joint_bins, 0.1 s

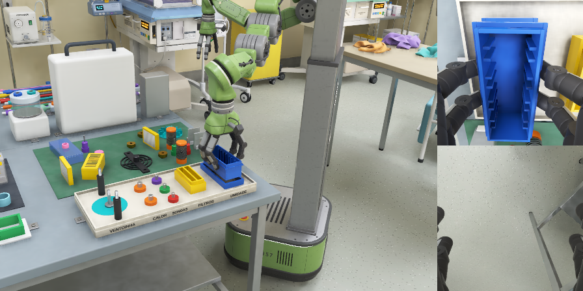R joints 0 -30 82 62 117 152 27, 443 -193 118, 0 0 -100, 1 100 0, 126, tips 18 -74 147, 18 74 147, -18 74 147, -18 -74 147. L joints 91 27 39 33 135 125 -87, 65 744 71, -3 -2 -100, 67 74 -4, 44, tips 18 29 145, 18 -31 145, -18 -30 146, -18 30 145. Torso joints 695. Base. Camera -262 1825 650, 27 -86 -43, -95 -31 3

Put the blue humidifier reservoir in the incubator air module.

128 128 128 128 128 128 128 255 128 128 128 128 128 128 128 128 128 128 128 128 128 128 127 128 128 127 128 58 128 128 128 128 128 128 128 128 128 128 128 128 128 128 128 128
